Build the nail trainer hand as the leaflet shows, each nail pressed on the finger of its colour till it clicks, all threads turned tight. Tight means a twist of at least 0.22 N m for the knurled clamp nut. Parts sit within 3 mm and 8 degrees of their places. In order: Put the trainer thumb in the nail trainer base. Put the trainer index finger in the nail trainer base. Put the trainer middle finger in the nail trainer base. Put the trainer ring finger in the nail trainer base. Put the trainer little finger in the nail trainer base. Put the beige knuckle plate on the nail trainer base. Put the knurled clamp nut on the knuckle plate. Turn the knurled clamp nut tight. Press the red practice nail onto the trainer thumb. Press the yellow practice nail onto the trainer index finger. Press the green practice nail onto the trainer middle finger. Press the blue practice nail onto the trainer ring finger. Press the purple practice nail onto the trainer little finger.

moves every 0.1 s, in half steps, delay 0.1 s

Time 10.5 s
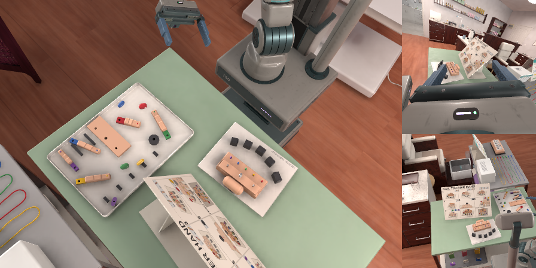C565 R508691403532508406413462468110e560642488

hold
R500496500
R500484500e500484500
R500468500e500468500
R500454500e502454499
R500444500e506450495
R502446499e505452496
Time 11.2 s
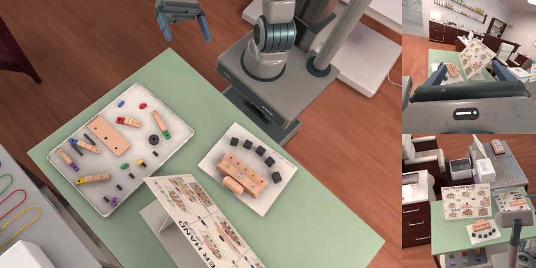C565 R508685403532508406413462468110e560637488

R500454500e502454499
R500456500e498456501
R500456500e498456501
R500456500e498456501
R500456500e498456501
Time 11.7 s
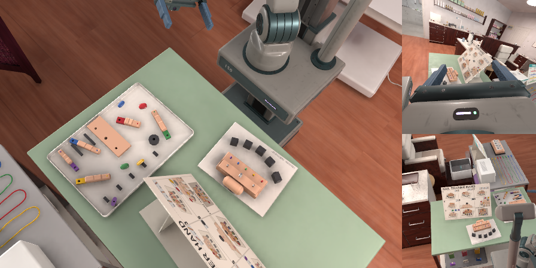C565 R508673403532508406413462467110e561625487

R500454500e498454501
R500462500e495456504
R500476500e492466506
hold
hold
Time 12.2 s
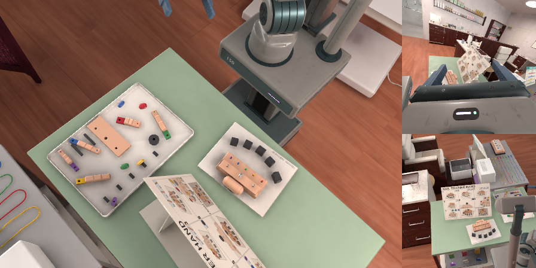C565 R508663403532508406413462468110e560615488

hold
hold
hold
R500498500e502494489
Re502478459
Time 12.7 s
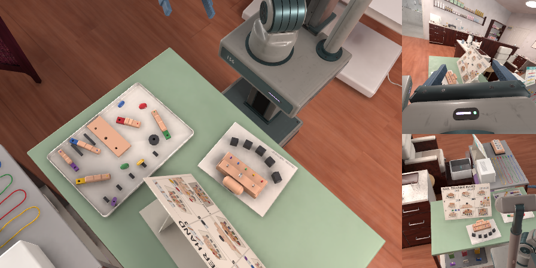C565 R508663403532508406413462468110e560614488

Re500466433
Re499464421
Re497470425
Re495476429
Re495480436
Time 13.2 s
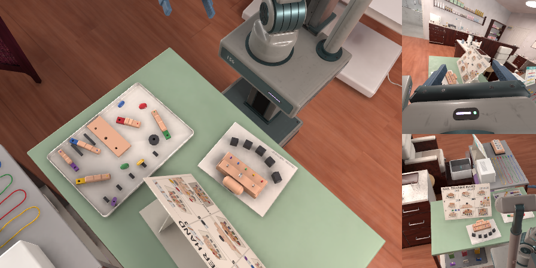C565 R508663403532508406413462468110e560607473

Re494486449
hold
hold
hold
R486512488506504495460
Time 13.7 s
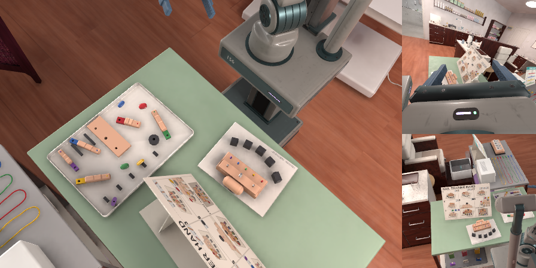C565 R508663403532508406413462468110e559604463

R471528474515512486460
R449548456524520475460
R435564443532528466464
R429574438534532462500
R430578440534536462500
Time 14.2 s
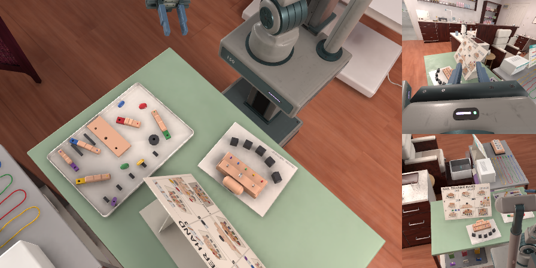C565 R498673393521520404404484476034e554606465

R434580445534538462500
R436580448534538462500
R438582451531540462500
R444584455531542464500
R450586460532544466500e459514478
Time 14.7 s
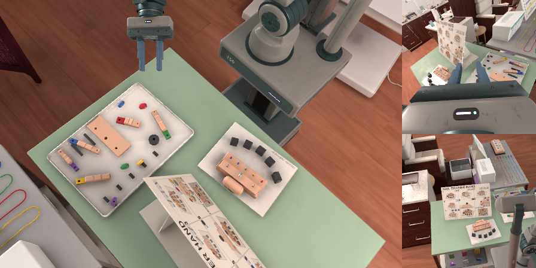C565 R482693380502542409402519507034e542609463

R454586462530546467500
R456588468532548469500
R460590473530550470500
R466586478531552474500
R472582483530552477500
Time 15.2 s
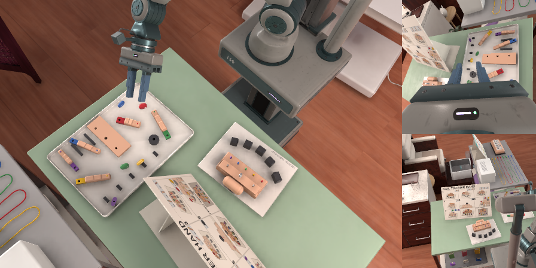C565 R472715372483566427421536550034e530613455

R476578488530554483500
R481576492529556486500
R484572499530556490500
R487562502529556496500e500506393
R491554504527556502500e494512415
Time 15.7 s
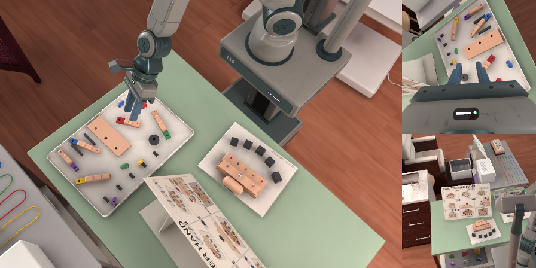C565 R466734370466584458458526587034e524616437

R494548512526558508500
R496536515525556514500
R499526516524556519500
R502512516519552526500
R504502512516546528500
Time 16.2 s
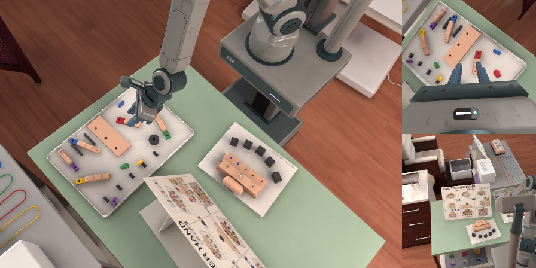C565 R465743373446584497502505600034e522620419

R504496509514534525500
R504496505509522518500
R502502506506510511500
R502506503
R501506502
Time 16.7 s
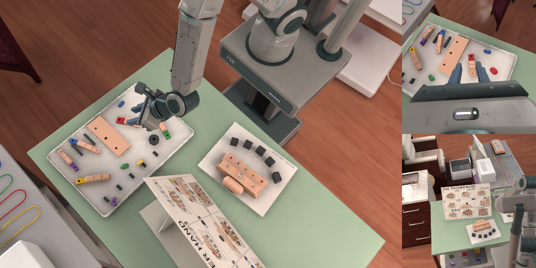C565 R466743375434573515522500597034e521624408

R500504500500500500500
hold
hold
hold
R489518506
R478538511
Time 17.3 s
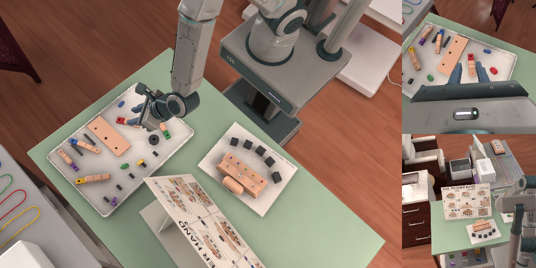C565 R466744375434573516522500597034e521625408

R471556514502500499500
R474558512
R484550509
R494536505
R498518501
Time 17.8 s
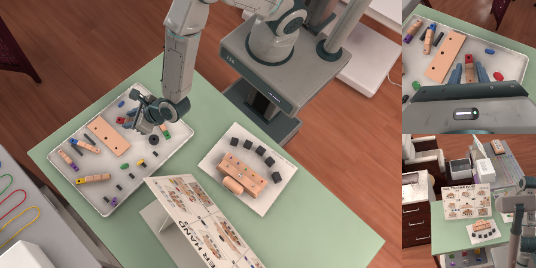C565 R460756377434573516522499597034e513634405

hold
hold
hold
R500500500500500500466
hold
hold
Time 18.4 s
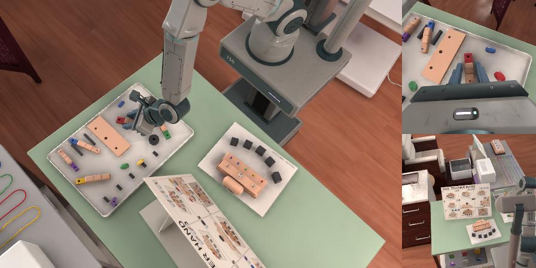C565 R460758377434573516522499597022e512635404

hold
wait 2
R500478500
R504454499
R518426491500496500500
R538418484500492500500
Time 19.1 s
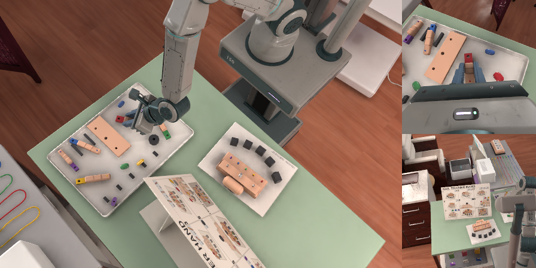C565 R460754377434573516522499597022e514632405

R564430472500488500500
R587454463500488500500
R601480455502486499500e543476490
R604492452502486499500
R605500454500484500500
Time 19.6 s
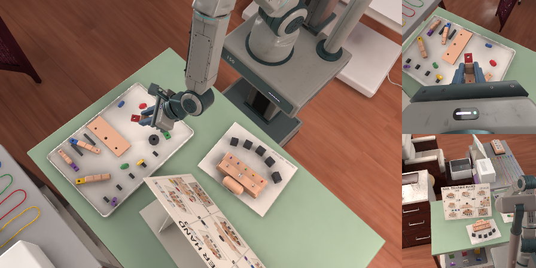C565 R477740370433573510513499599022e528620407

R607500453500482500500
R610500453500482500500
R608500454499482498500
R607500453499482498500
R607500453502482499500
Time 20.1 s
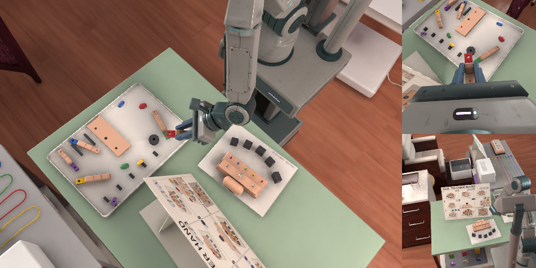C565 R504739359432573499498499600022e537619400

R608500454502482499500e528506464
R608498454500482500500
R606498455500484500500
R607500453500484500500
R608500451500484497500
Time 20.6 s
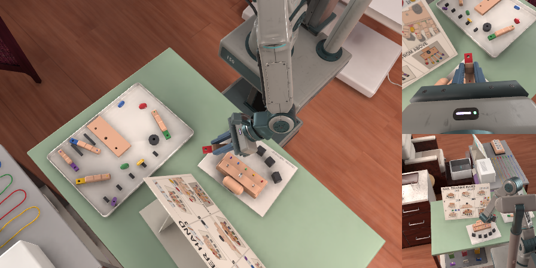C565 R530739348433573489483499598022e545620391

R607500453499484498500
R608498454500486500500e535522456
R606500455500486500500
R602508456500488500500
R592516463500492500500
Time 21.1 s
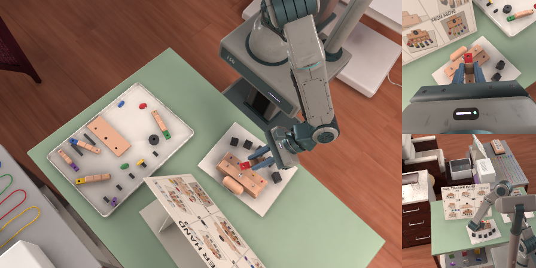C565 R557739336435574481470499595022e555625381

R565528474
R535532486
R509526496
R502514499
R500506500
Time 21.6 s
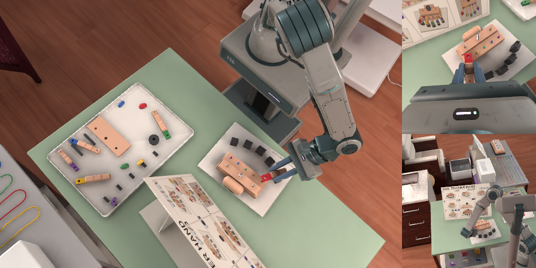C565 R572745330436573478467499594022e562632371

R500504500
hold
hold
hold
R494502499
R492504496500498500500
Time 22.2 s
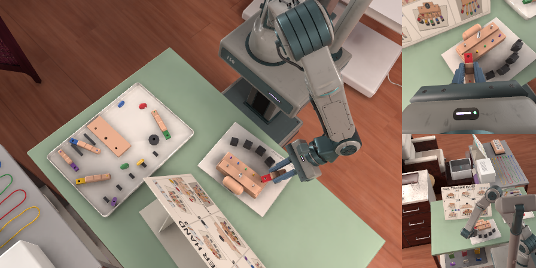C565 R572746330436574478467499594022e562633370

R492508496
R497510500
R500512500
R500514500
R500514500
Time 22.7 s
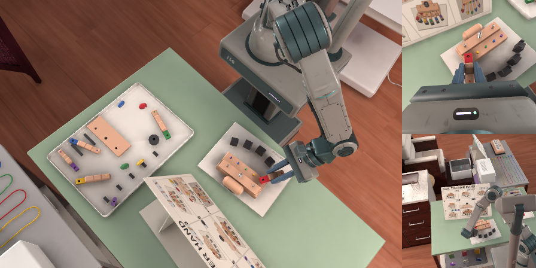C565 R571748330436574478466499594022e561634369

R500514500
R500508500
hold
R501502502500500500500
hold
hold
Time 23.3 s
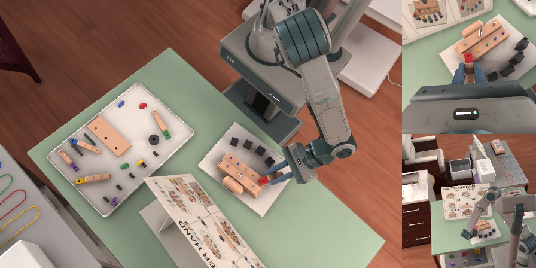C565 R571750330436573477466499594022e562636367

R498502501500500500510
R498502501500500500506
hold
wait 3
R500478500
R495458504e489470528
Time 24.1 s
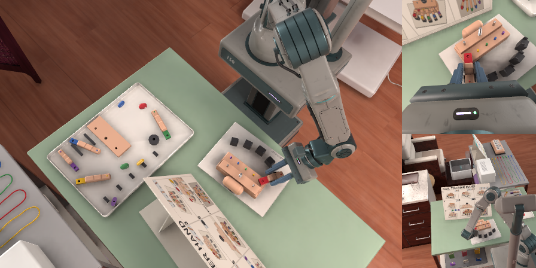C565 R570750330436573478466499594028e562636367

R474446519e478452547
R446452538500502497500e467446560
R423468550e463448565
R411486554500504497500e460460560
R407498552
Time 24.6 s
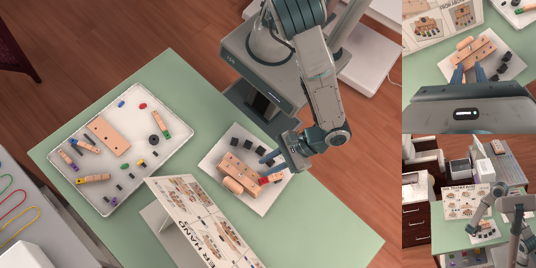C565 R562740336436574478467500594028e556626379

R406500548500504497500
R402500546502504496500
R398500544
R391500541503502498500
R389500538500504497500
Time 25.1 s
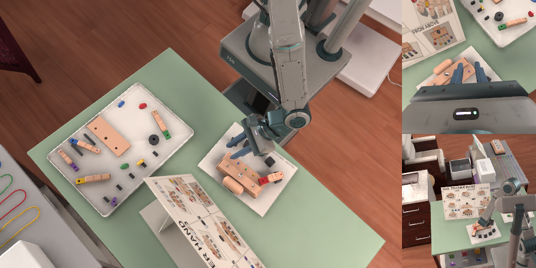C565 R537740347438576481469499595028e547619392

R386498538500504497500e459488556
R383498537500504497500
R384498535500504497500
R386500525500504497500
R392500513502504496500
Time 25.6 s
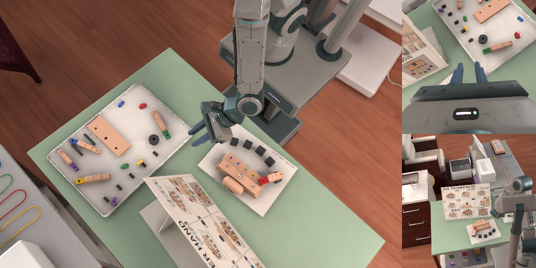C565 R509740356439578483472499596028e538616405

R395500503
R399498488500504497500
R401498471
R402498456500504497500
R404500445500502497500
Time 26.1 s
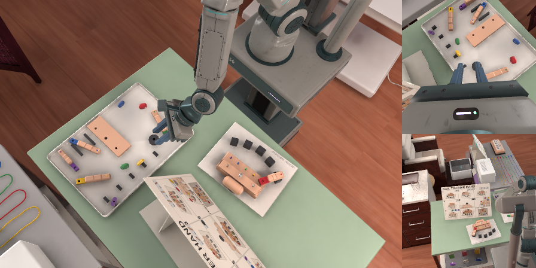C565 R483740355441580486476499597028e529619409

R406498438499502496500
R408500437500502497500e448548481
R408498437499502498500
R408504437499502498500
R413514440499502498500
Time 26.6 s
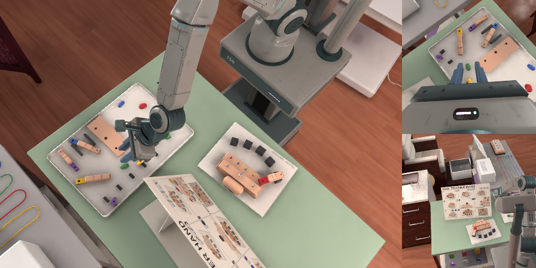C565 R460740341444582488478499598028e518630404

R426530448
R453538468
R478538484
R495526494
R499516498
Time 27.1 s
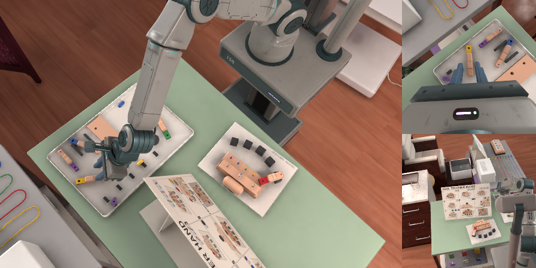C565 R445747330445583489479499598028e508644398

R500508500
hold
hold
hold
R487510500501502502503
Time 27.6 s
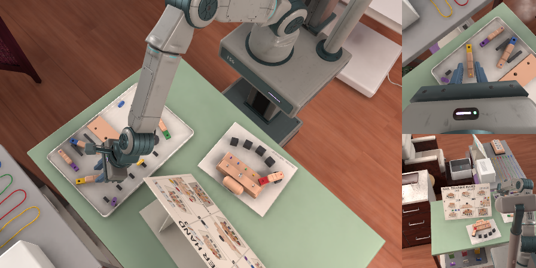C565 R444750330444582489479499598028e508645397

R473520498
R468534497
R473536498
R484534499
R493526498500500500500
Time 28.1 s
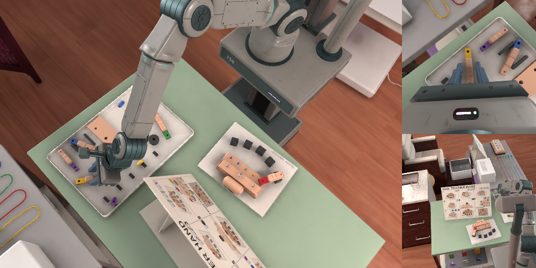C565 R439756329444582490480499598031e505651395

R499514498
hold
hold
R500500500500500500470
hold
hold
